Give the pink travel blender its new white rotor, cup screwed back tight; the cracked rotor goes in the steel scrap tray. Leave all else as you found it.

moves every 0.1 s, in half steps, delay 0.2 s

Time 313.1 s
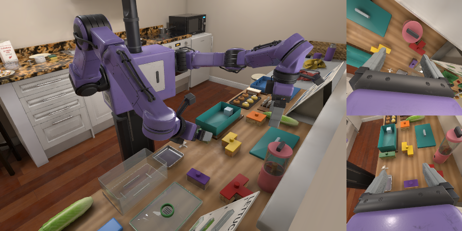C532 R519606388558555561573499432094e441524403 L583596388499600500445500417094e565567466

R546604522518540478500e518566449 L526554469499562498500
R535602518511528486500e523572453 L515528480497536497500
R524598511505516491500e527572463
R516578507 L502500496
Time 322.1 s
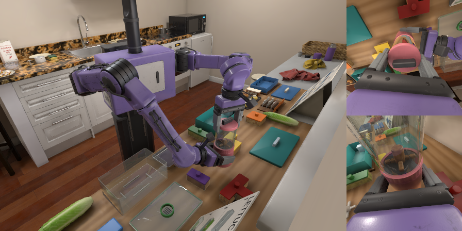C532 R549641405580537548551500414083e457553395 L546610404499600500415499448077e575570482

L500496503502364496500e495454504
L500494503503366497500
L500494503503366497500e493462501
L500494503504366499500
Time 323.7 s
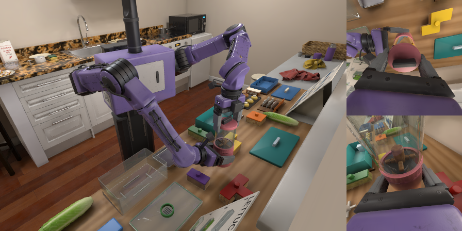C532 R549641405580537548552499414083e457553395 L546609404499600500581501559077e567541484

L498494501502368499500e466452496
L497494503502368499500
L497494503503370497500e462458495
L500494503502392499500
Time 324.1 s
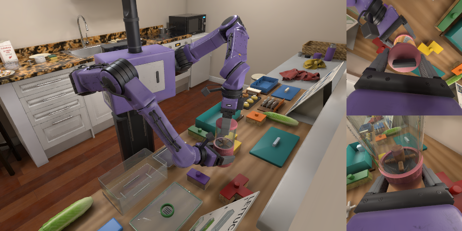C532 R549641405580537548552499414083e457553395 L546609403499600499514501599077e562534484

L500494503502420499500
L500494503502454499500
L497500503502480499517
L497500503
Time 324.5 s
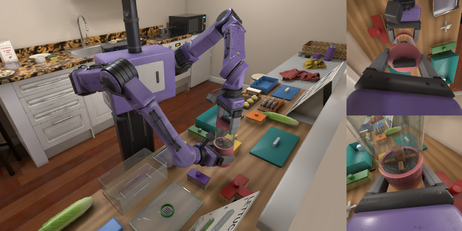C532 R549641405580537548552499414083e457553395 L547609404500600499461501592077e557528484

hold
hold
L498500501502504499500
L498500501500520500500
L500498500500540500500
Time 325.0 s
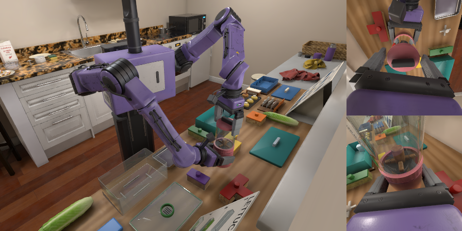C532 R549642405579538548551500414083e457553395 L546609404500600500459500591094e556528483

L500500500500576500500e529528504
L500500500500606500500
L501500502500624500500e541546506
L501498502500630500500
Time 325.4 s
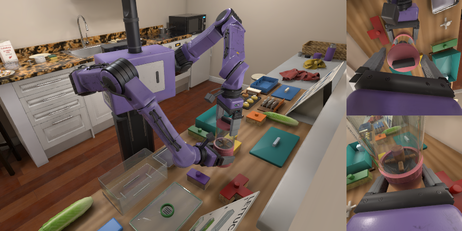C532 R549642405579538548551500414083e457553395 L546609404500600500487500599094e560532483

L500498503500634500500e535548505
L498498501498636501500
L498500501498634501500e530548502
L500500500498632501500
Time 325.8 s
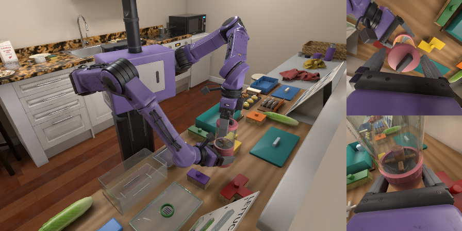C532 R549642405579538548551500414083e457553395 L546609404500600500561500579094e566539484

L500500500499632498500e523544500
L500500500499632498500
L498500501499634498500e519546498
L498498501500636500500
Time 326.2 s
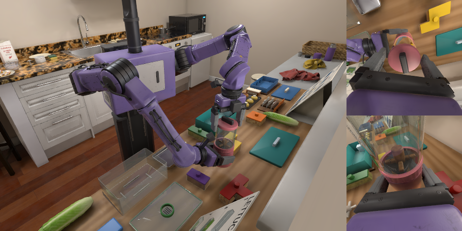C532 R549642405579538548551500414083e457553395 L546609404500600500599500512094e570547484

L500498503500634500500
L500498500500634500500e512542496
L500500500500634500500
L500500500500636500500
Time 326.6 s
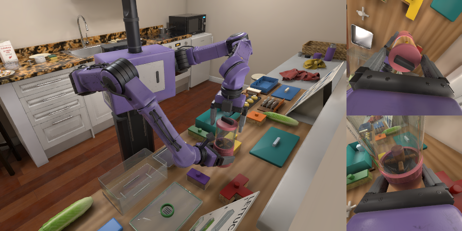C532 R549642405579538548551500414083e457553395 L546609404500600500577500436094e572554484

L500500503500634500500e509544495
L498500501498634501500
L498500501497634500500
L500500500497636500500e504542492
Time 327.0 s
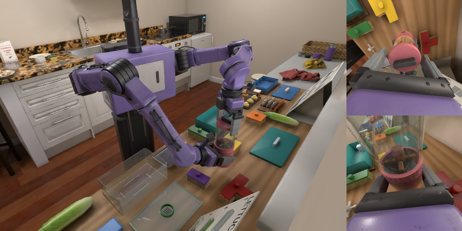C532 R549642405579538548551500414083e457553395 L546609404500600501507501400094e574561483

L498500501499634498500
L498500501500634500500e501544492
L498500501500632500500
L500500500500632500500e499542493
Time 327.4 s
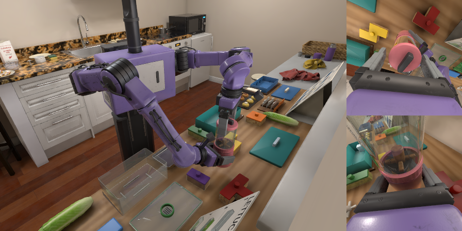C532 R549642405579538548551500414083e457553395 L546609404500600500433500426094e574568482

L500498500500632500500
L498498501500634500500e495546491
L498500501500634500500
L498500501498634501500
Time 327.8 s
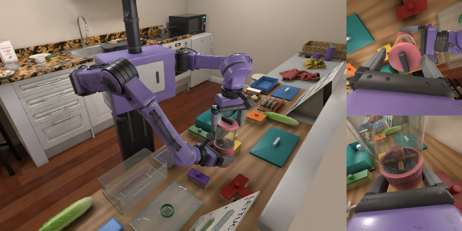C532 R549642405579538548551500414083e457553395 L546609404500600500400500496094e574575480

L500500500498634501500e491544489
L500500500500630500500
L498500501499608498500
L498500501499580498500
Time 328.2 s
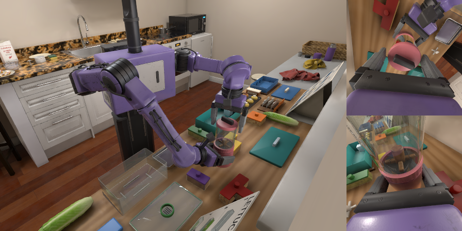C532 R549642405579538548551500414083e457553395 L546609404500600500428500570094e573583478

L498500501500544500500
L498500501500520500500
hold
L498498501500500500470
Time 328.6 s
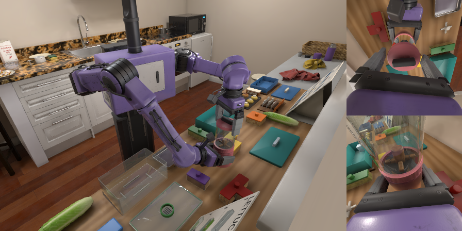C532 R549642405579538548551500414083e457553395 L546609404500600500466500594094e572586478

hold
hold
L498498501500500500500
hold
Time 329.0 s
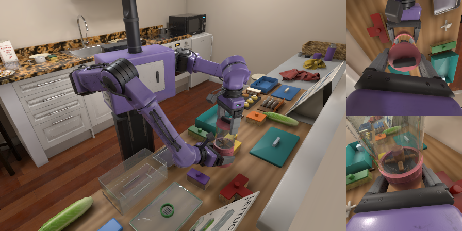C532 R549642405579538548552500414083e457553395 L546609404500600500467500594077e572586478

hold
L498498501500482500500e500500500
L498498501500460500500
L498498501500426500500
L498498501500398500500e509464508
L498498501500378500500
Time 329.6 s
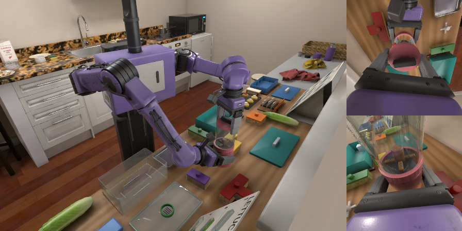C532 R549642405579538548552500414083e457553395 L546609404500600500454500589077e572584478

L498498501502370499500e509456511
L500498500502370499500
L500498500500370497500e505460509
L501498502500368497500
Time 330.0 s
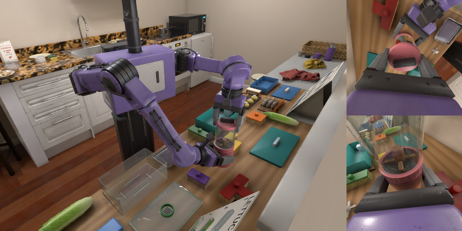C532 R549642405580537548551500414083e457554395 L546609404499600500407499537077e574577480

L501498502500368497500e503458510
L501496502500368497500
L501498502502370496500e499462506
L501498502502370496500
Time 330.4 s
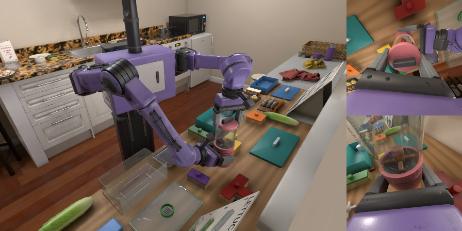C532 R549642405579538548551500414083e457553395 L546609404498600500408498460077e575570482

L501498502503368497500
L501498502503368497500e494456502
L500496503503368497500
L500496503503370497500e492460499
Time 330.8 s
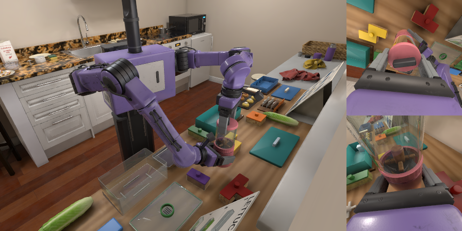C532 R549642405579538548552501414083e457553395 L546609403498600499463498407077e574563483

L500496503504370499500
L498498501504370499500e489460499
L498498501504368499500
L497498503504368499500e486460499
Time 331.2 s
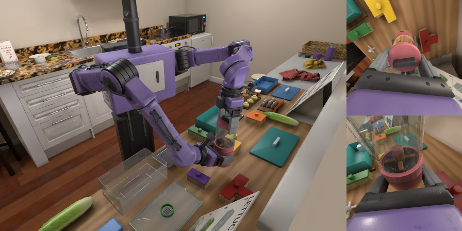C532 R549642405579538548552500414083e457553395 L546609404499600499540499408077e573556484

L497496503503368500500
L497496503503370500500
L497496503501370502500e483458501
L497498503502370499500
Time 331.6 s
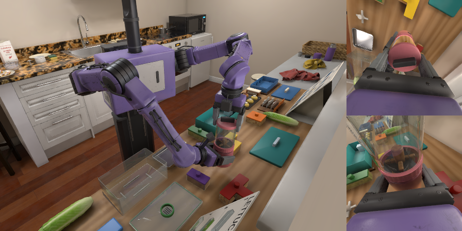C532 R549642405579538548552500414083e457553395 L546609404500600500593500464077e570549484

L498498501502368499500e480462501
L498498501502368499500
L498496501502368499500e476460499
L498496501502370499500
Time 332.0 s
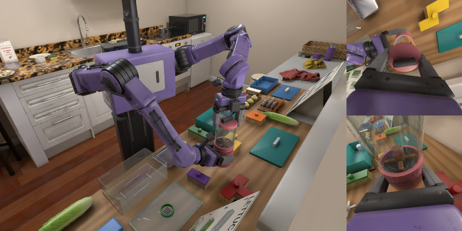C532 R549642405580537548552499414083e457554395 L546608404500600500591500541077e567542484

L497498503502370499500
L498498501502374499500e468456498
L498496501502380499500
L498494501502398499500e469466497
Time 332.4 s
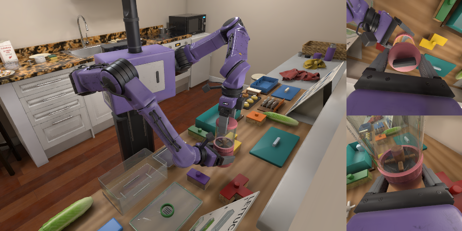C532 R549642405580537548552499414083e457554395 L546608404499600500536501593077e562534484

L500494503502416499500
L498494504502440499500
L497494503502460499500
L497494503502478499500
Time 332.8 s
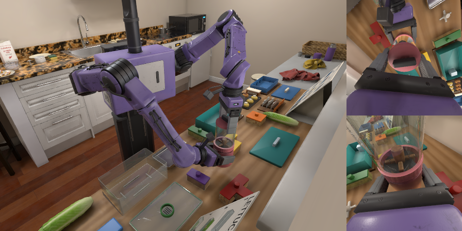C532 R549641405580537548552499414083e457553395 L547608404499600499477501597077e557529484

hold
hold
hold
L498486501e504500502
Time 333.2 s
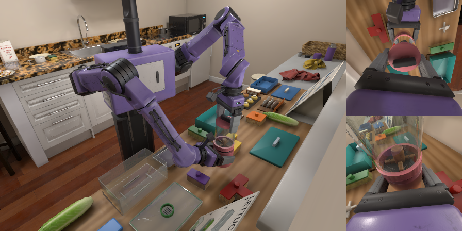C532 R549641405579538548551500414083e457553395 L546607404500600500464500593077e556527484

L500472500e501496504
L506446501e497490513
L517426505e494484518
L547432511e503492526
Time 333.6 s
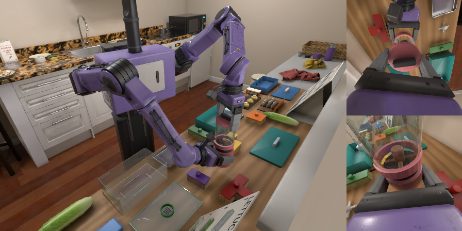C532 R549642405579538548551500414083e457553395 L547603404500600500464500593077e556527484

L578454517e517504527
L600494522e530520524
L604526521e536530519
L586566518e537538511
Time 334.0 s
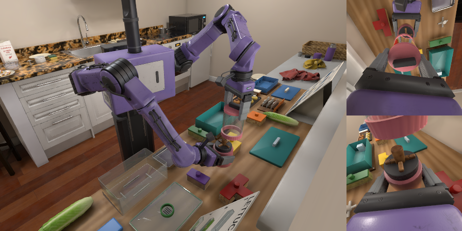C532 R548641405579538548551500414083e457553395 L557595406499600500464500593077e558527489

L563592514e535542502
L543616512e532546492
L530626509e530550486
L528632509e527552483
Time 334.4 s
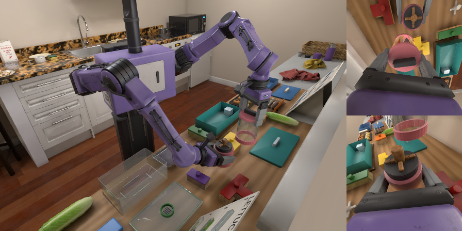C532 R549642405579538548551500414083e457553395 L571609408499600500464500593077e564534490

L523628507e525554480
L519612505e519548479
L511592504e515542480
L504566502
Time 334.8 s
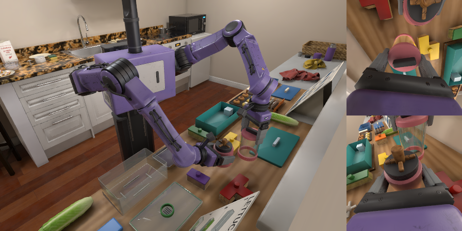C532 R549642405579538548551500414083e457553395 L575631409499600500464499593077e568543486

L498544501
L498522501
L498508501499500498517
hold
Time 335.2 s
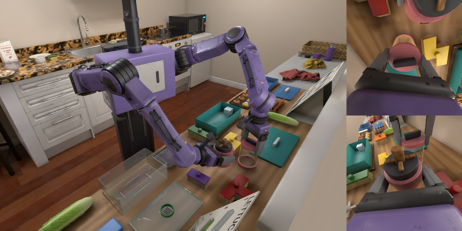C532 R549642405579538548551500414083e457553395 L576640410500600500464500593077e570547484

hold
hold
hold
hold
L498482501
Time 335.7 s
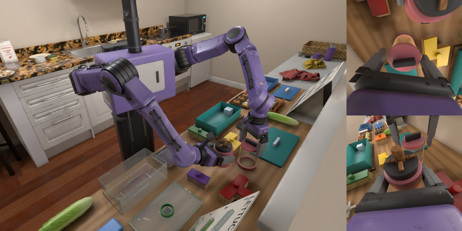C532 R549642405579538548551500414083e457553395 L576640410500600500464500593094e570547484

L497460500
L490428498e493470516
L479408496e488462517
L451408491e479456509
L422424483e471456496
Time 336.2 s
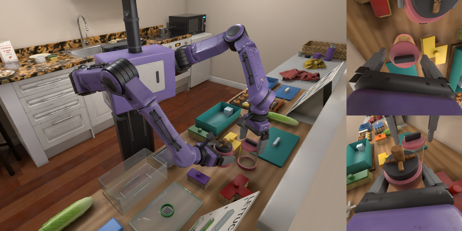C532 R549642405579538548551500414083e457553395 L575633409500600499464501593094e568542486

L396444479e464458481
L385458475e462462472
L387480475e462472466
L401502480501500502460e467484462
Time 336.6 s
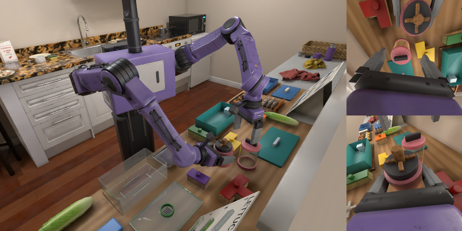C532 R549642405579538548551500414083e457553395 L562620407500600499464501593094e563535485

L432526486501500502460e479498468
L462542495501500502462e491510474
L485544497e500514482
L496536501e504514489
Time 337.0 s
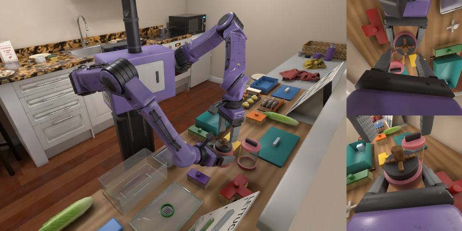C532 R548641405579538548551500414083e457553395 L547621403500600500464500593042e558533479

hold
L498508501
hold
L498500501500500500460
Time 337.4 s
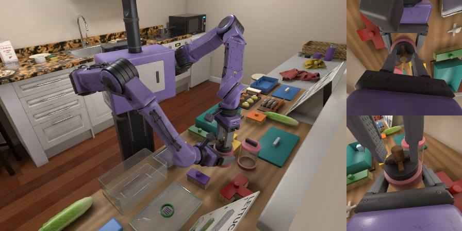C532 R549642405579538548551500414083e457553395 L546627403500600500464500593042e559535477

L500500500500500500460
L500500500500500500469
hold
hold
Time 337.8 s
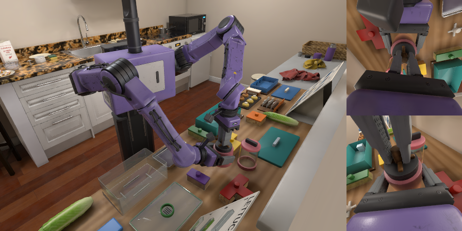C532 R549642405579538548551500414083e457553395 L546627403500600500464500593018e559535477

L498498501
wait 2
L498490501
L498478501
L496450501
L488428504499504498500e490472523
L463414512499510498500e487464529
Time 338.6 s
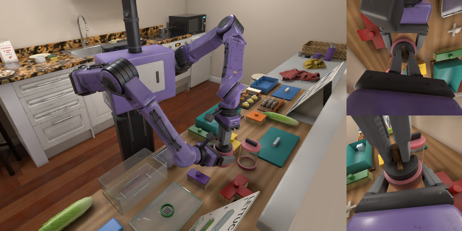C532 R549642405579538548551500414083e457553395 L546625403500600500464500593018e558534478

L435416522500516500500
L413422529500522500500
L400428532501526502500
L396436533503528500500e470464517
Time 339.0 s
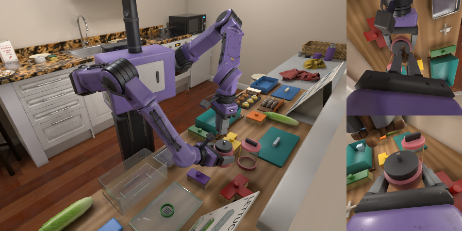C532 R549642405579538548551500414083e457553395 L539611405500600499470501595018e555527483

L396448533503526500500e472472510
L402486531500524500500
L412530528500520500500
L422572525501516502500
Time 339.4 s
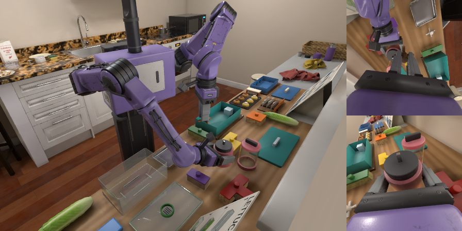C532 R549642405579538548551500414083e457553395 L521601411500600500485500599018e550521486

L431596523501510502500e485514453
L434608520e484520446
L435612522e476522439
L435612522
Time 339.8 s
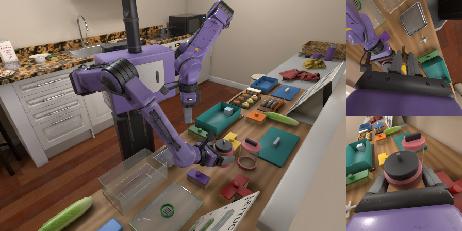C532 R549641405579538548551500414083e457553395 L508613415500600501494499600018e547522479

L434612523e436508434
L432612521e406502432
L437610520e402508433
L449588516e422516445
